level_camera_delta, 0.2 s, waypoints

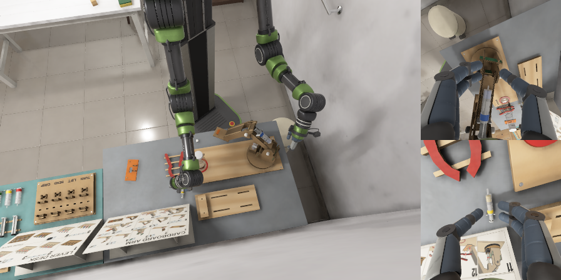R -162 1243 228, 0 100 1, 100 0 -3, 26, tips 0 -22 145, 12 20 147, -12 21 147. L 354 1031 395, -3 100 -6, -29 -7 -95, 30, tips 0 24 145, 12 -23 146, -12 -23 146. Base. Camera 2096, -1 93 37, 100 1 0

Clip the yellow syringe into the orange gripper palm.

R497530502500499500499t500500501i500500500m500500499 L500500500500500500501t500501500i500500500m500500500 B500500500
